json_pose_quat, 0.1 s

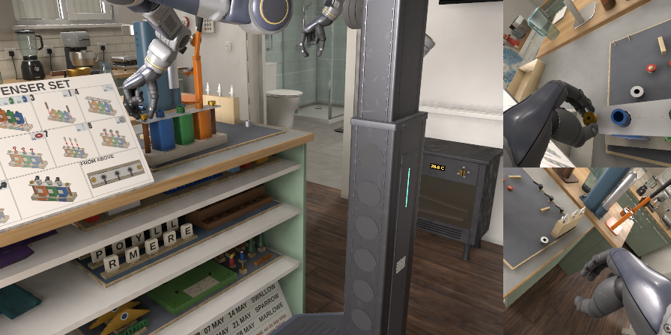R 387 -375 1146, 0 0 -100, 97 26 0, 34, tips 15 22 124, 24 72 126, 6 71 125, -10 40 66, -21 39 59. L 437 312 1029, -1 0 -100, -86 -51 1, 17, tips 16 -31 124, 24 -63 125, 6 -63 125, -9 -40 59, -21 -39 54. Base. Camera -580 916 1247, 67 -67 -32, -71 -70 -3
{"right": {"position": [0.387, -0.375, 1.146], "rotation": [0.001, -0.608, -0.794, -0.001], "gripper": 0.034, "thumb": [0.015, 0.022, 0.124], "index": [0.024, 0.072, 0.126], "middle": [0.006, 0.071, 0.125], "ring": [-0.010, 0.040, 0.066], "little": [-0.021, 0.039, 0.059]}, "left": {"position": [0.437, 0.312, 1.029], "rotation": [0.001, 0.868, -0.496, -0.004], "gripper": 0.017, "thumb": [0.016, -0.031, 0.124], "index": [0.024, -0.063, 0.125], "middle": [0.006, -0.063, 0.125], "ring": [-0.009, -0.040, 0.059], "little": [-0.021, -0.039, 0.054]}, "base": [0.000, 0.000, 0.000]}

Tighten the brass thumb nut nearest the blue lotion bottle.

{"right": {"little": [-0.021, 0.039, 0.058]}, "left": {"position": [0.437, 0.312, 1.028], "rotation": [0.002, 0.760, -0.650, 0.000], "gripper": 0.002, "thumb": [0.016, -0.048, 0.118], "index": [0.023, -0.055, 0.123], "middle": [0.005, -0.055, 0.122], "ring": [-0.010, -0.041, 0.057], "little": [-0.021, -0.040, 0.052]}}
